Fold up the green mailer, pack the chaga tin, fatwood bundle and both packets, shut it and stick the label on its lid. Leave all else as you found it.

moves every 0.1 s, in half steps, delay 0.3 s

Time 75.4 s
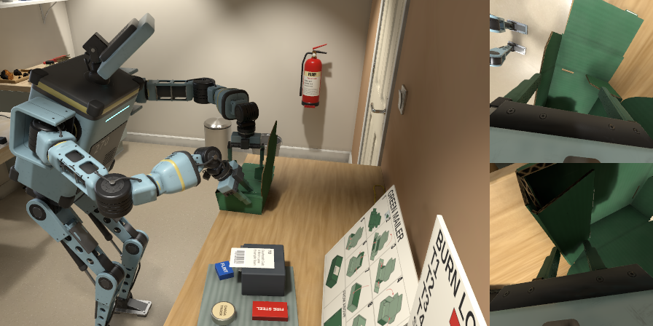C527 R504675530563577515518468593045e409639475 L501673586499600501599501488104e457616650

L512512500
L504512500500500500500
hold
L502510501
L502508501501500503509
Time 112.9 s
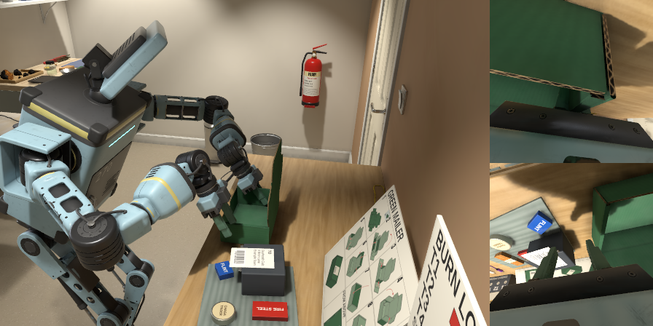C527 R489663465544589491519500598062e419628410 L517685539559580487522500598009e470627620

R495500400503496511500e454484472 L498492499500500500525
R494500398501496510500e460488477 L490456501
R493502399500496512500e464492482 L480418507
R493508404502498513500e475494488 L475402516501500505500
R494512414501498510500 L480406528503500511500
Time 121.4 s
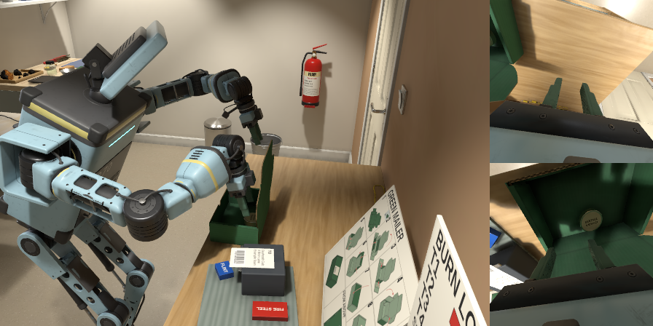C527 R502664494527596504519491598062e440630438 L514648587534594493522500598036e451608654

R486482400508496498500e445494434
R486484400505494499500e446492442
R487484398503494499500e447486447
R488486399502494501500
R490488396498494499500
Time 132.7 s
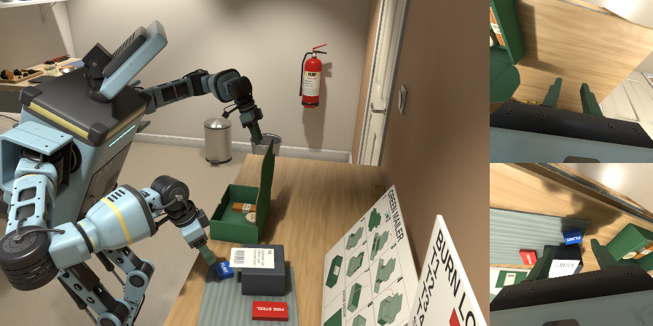C527 R474666446535593513465500594072e393625395 L514648587534594493522500598036e451608654

R534570513
R526554510
R517536507
R510518503
hold
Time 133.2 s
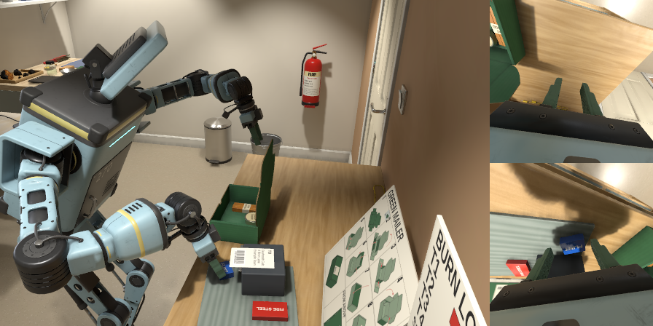C527 R481681449535593512467500594072e399631398 L514648587534594493522500598036e452609654

hold
R498500499500500500460
R498500499500500500460
R500500500500500500460
R500500500500500500460
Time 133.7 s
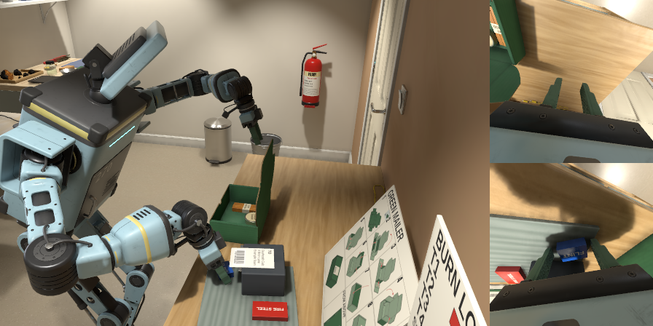C527 R484686450535593512467500594072e401633400 L514648587534594493522500598036e451608654

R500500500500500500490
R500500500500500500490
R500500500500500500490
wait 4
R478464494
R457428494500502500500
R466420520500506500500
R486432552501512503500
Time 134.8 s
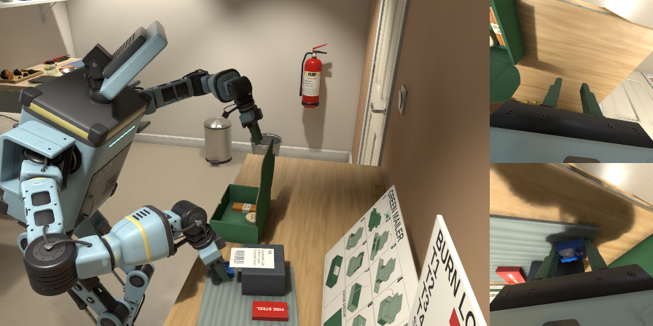C527 R484686450535593512467500594049e401633400 L514648587534594493522500598036e451609654

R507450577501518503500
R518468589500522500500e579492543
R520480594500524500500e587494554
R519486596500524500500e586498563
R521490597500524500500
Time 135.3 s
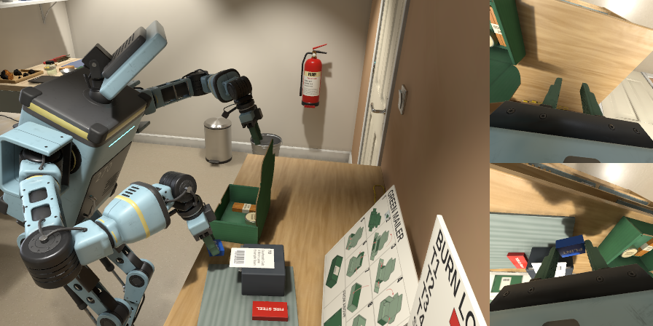C527 R478668459536593509475500597050e404628400 L514648587534594493522500598036e451608654

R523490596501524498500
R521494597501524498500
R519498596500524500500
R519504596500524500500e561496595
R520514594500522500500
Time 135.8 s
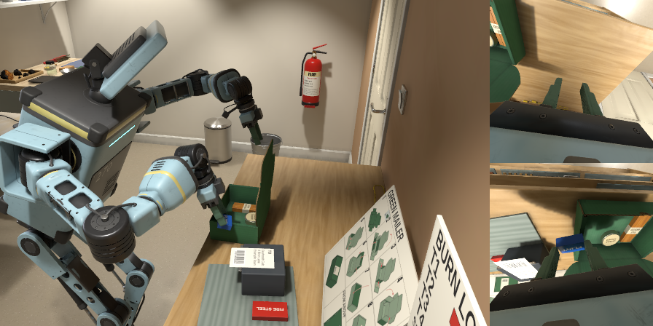C527 R484664486537593501498500600049e428627419 L514648587534594493522500598036e451608654

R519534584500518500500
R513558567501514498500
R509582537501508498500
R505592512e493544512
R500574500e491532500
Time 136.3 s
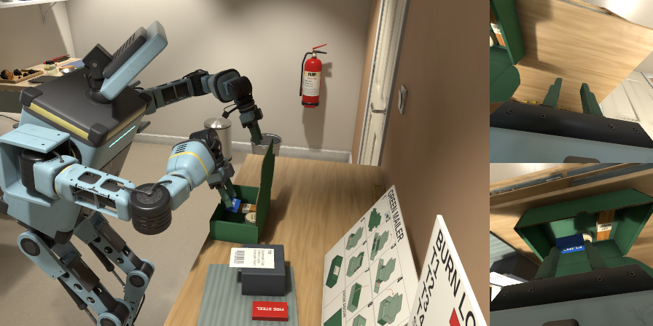C527 R489668512536593492520501598049e443629445 L514648587534594493522500598036e452609654

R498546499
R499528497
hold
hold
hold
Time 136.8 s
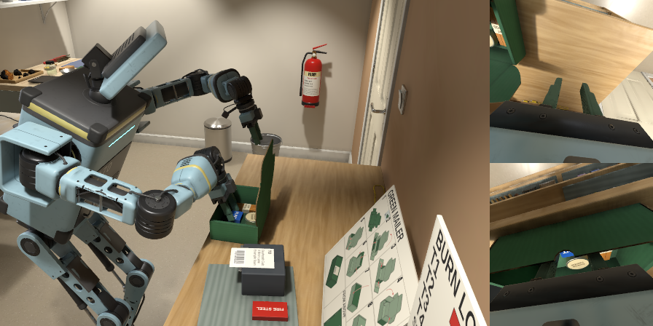C527 R491685517538592491524500597049e443637450 L513648587534594493522500598036e451608654

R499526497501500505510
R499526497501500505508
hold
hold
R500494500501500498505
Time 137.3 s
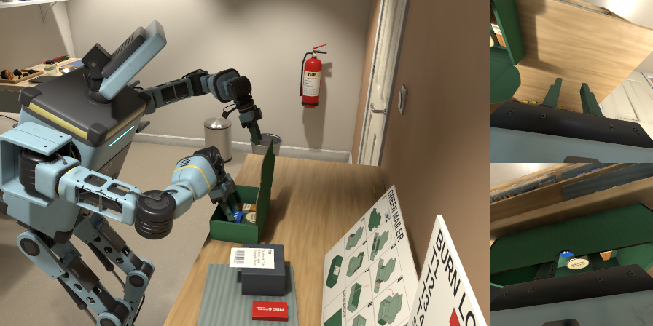C527 R490686517537592491524500597052e442638450 L513648587534594493522500598036e451609654

R500456500
R500416496500498500500
R492410482501496503500e505452480
R487424463501496503500e495458460
R495450435502494504500e482474439
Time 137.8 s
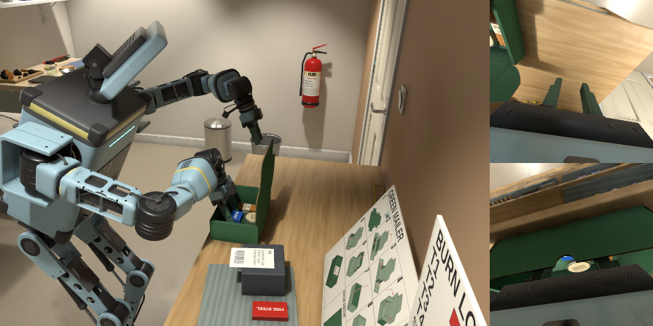C527 R490684517537593491524500597062e443637450 L514648587534594493522500598036e451609654

R508474413504490505500e468488422
R516484399503488506500e460492420
R518486400503488506500e457490425
R519486402504490505500
R520486401502492504500
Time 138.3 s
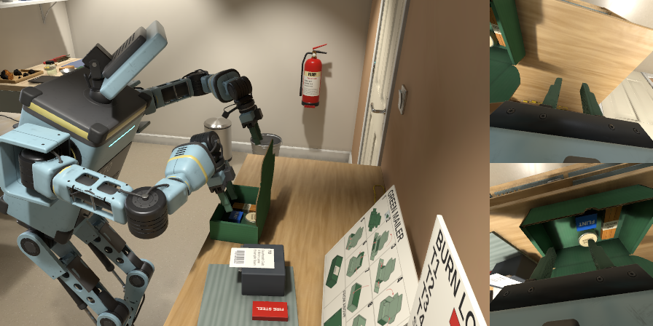C527 R490667503535594495518498598062e439628437 L514648587534594493522500598036e451609654

R519484398501492505500
R518486400501494505500
R518484400501494503500
R520484401499496502500
R521486399498498503500e474484473
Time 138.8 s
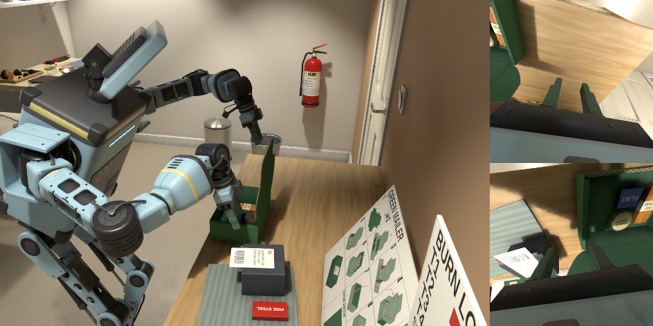C527 R495662475530595501509496600062e428626419 L514648587534594493522500598036e451608654

R522488400e478482478
R526492398497498501500e482488483
R530500399e492492491
R537510403497502501500
R540518405496502500500
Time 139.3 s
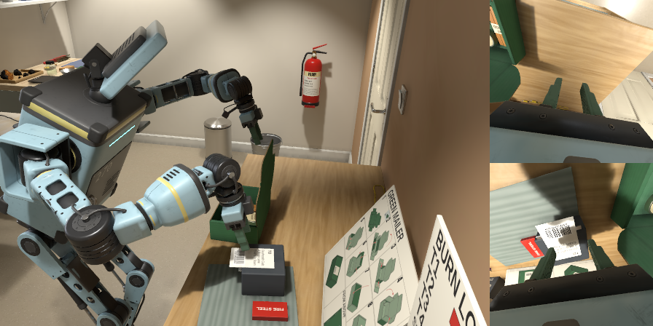C527 R500658447527596502505496600062e420623410 L514648587534594493522500598036e451608654

R543528412496502500500
R540532422496502500500
R524522454
hold
R502500501
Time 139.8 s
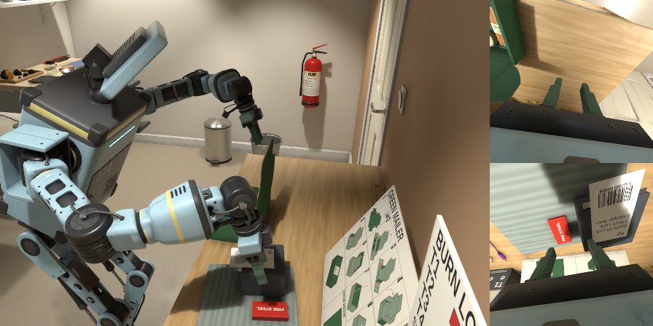C527 R510662420526597500506499600062e421622411 L514648587534594493522500598036e451608654

hold
R502506501
R502536504
R503568506
R503584506
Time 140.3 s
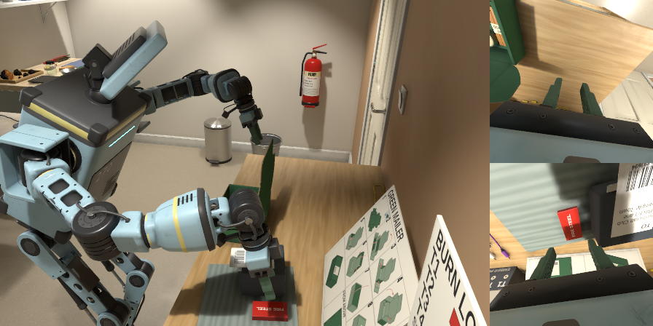C527 R513665414526597499506500600062e423622413 L514648587534594493522500598036e451608654

R501582503e500530504
R500562500500498500500
R500536500
R499518502
R500506500
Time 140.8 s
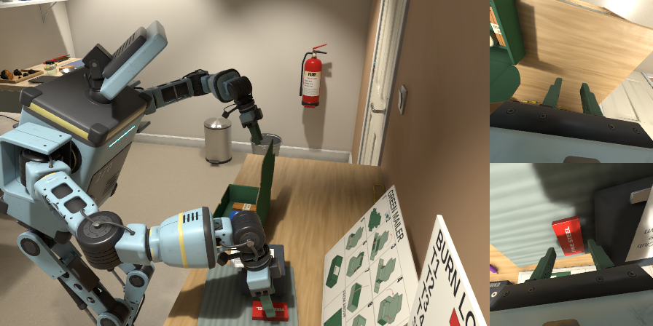C527 R514682415526597498506500600062e423630414 L514648587534594493522500598036e451608654

hold
R498500499500500500460
R500500500500500500460
R500500500500500500460
R500500500500500500490
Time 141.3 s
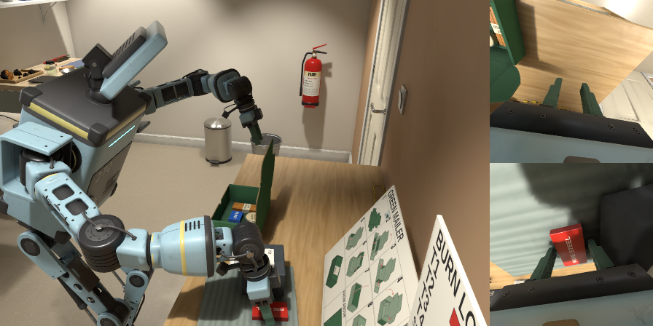C527 R514687415526597499505500600062e422632415 L514648587534594493522500598036e451608654

R500500500500500500490
R500500500500502500490
hold
hold
hold
hold
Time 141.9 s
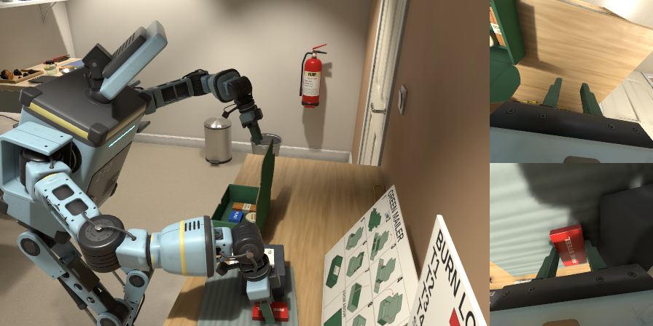C527 R514687415526597498506500600047e422632415 L514648587534594493522500598036e451608654

R483460497502500501500
R465420496503502502500
R447412504505504503500
R435426518506504506500
R441434543506504506500e464474470
R451440569509504505500e484476484
R462448587506506506500e498482496
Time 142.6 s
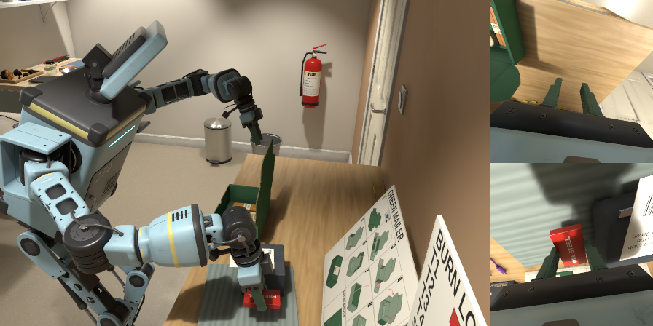C527 R507674415525597500508498600047e417627409 L514648587534594493522500598036e451608654

R470452593504506505500
R475458596503504502500
R479468598503504502500
R486482602501506503500
R493496604499506502500
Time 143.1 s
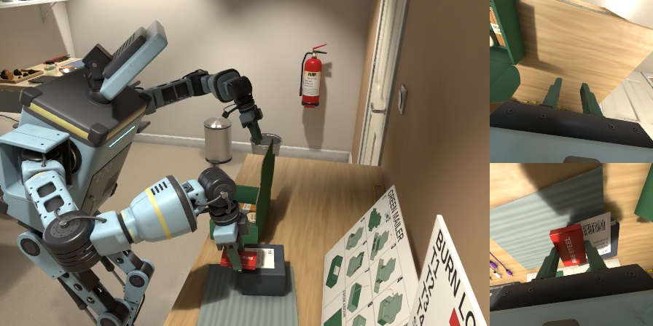C527 R494658434521598504513493599047e413622405 L514648587534594493522500598036e451609654

R502512602498504499500e543500538
R505524600498504499500
R508530599497504498500
R511536598495504497500
R513538595494506494500
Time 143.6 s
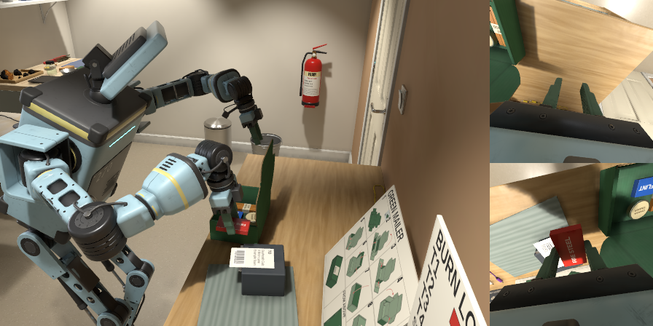C527 R491655462521598503518494598047e423621413 L514648587534594493522500598036e451608654

R512542592493506496500
R511552587495504497500e537518565
R509564577496502495500
R506580547
R503590520
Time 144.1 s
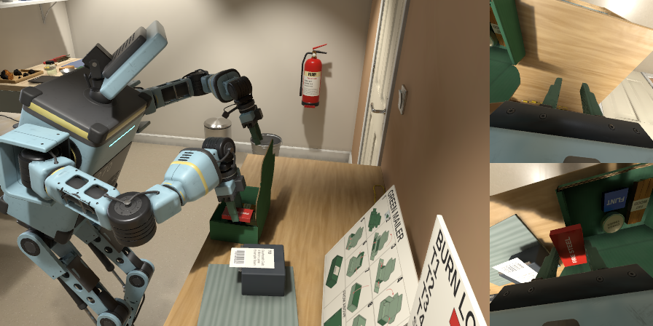C527 R494665488523597496523498597047e436626430 L514648587534594493522500598036e451608654

R501574503
R500546500
R500522500
hold
hold
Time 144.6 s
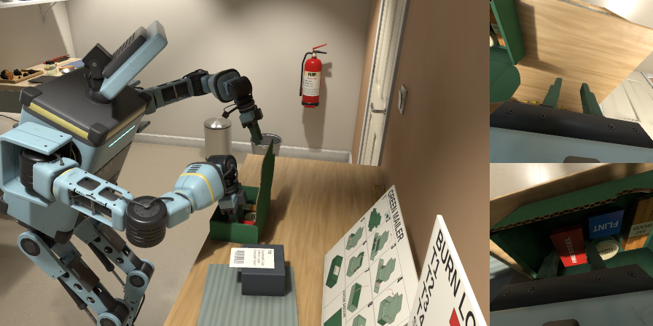C527 R496686500525597494523500597047e439636440 L514648587534594493522500598036e451608654

hold
R500502500500500500510
R500502500500500500507
hold
hold
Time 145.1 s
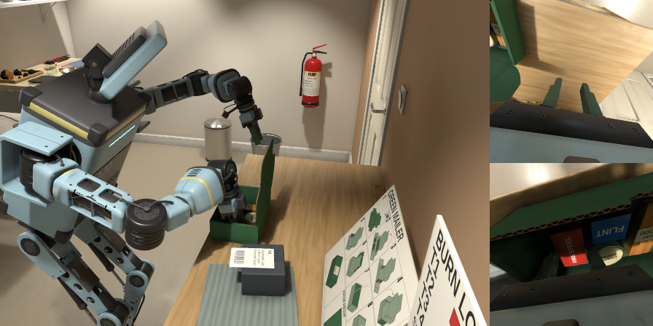C527 R496688500526596494523500597049e439637440 L514648587534594493522500598036e451608654

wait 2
R500496500 L500494500
R501482498e492506507 L500478500498500499500e501506498
R503460499501500498500e483504513 L500460500e501506494
R503446499e481490517 L502448501499500497500e500492491
R501440498499500497500e484484521 L502442501e500484488
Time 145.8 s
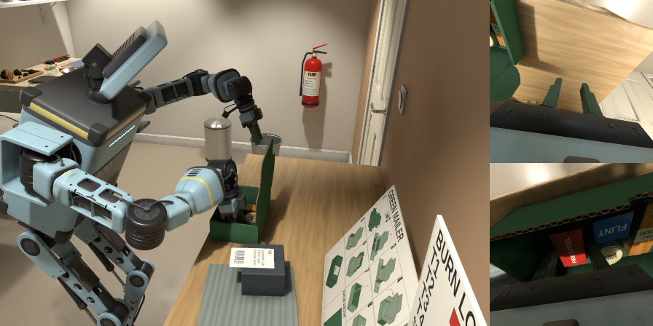C527 R496688500525597494523500597054e439637440 L514647587534594493522500598036e451608654

R503444499e484478521 L499444502e498480487
R502452501e484472521 L499452502501500498500e495476488
R500458500e482470520 L500458500e493474489
R500462500e479470520 L498462499e492474486
R500466500e476474526 L500466500e490478485
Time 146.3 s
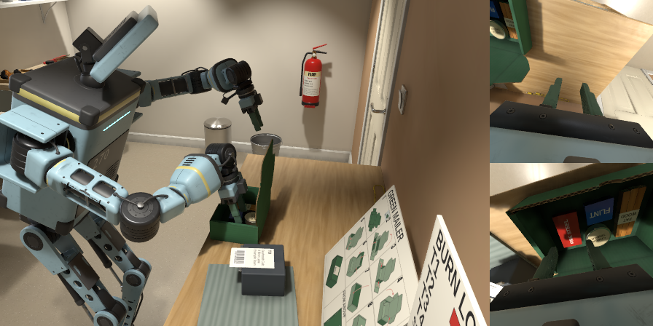C527 R496673500527596494523500597054e434634444 L514633587535593492522500598036e451606651

R497474501e472478530 L500474500501500503500e489482482
R495492501501500503500e468484532 L502492501e486490480
R496510500e478504527 L503510499501498503500e493510484
R497514501501500503500e492514514 L503514499e500516491
hold
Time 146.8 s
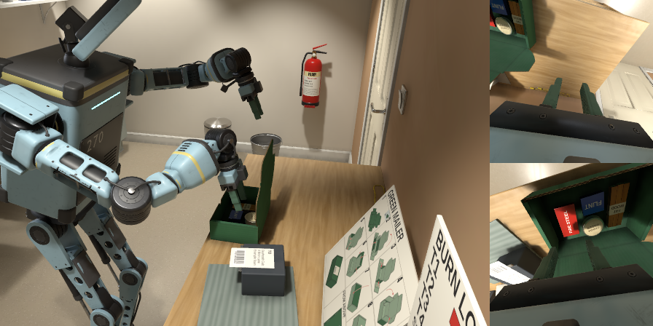C527 R496663500527596494523500597054e428626451 L513622587535593492522500598036e449599647

hold
hold
B501500500
B508500500
B517500500
